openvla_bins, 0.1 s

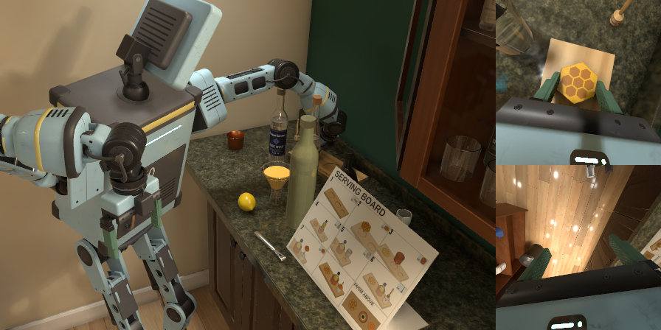R -228 144 1007, -2 86 52, 55 -42 72, 110. L 262 -54 2017, -34 50 80, 79 -30 53, 67. Base. Camera 1891, 2 -86 -52

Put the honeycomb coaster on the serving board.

128 128 128 128 128 128 255 128 128 128 128 128 128 197 128 128 128
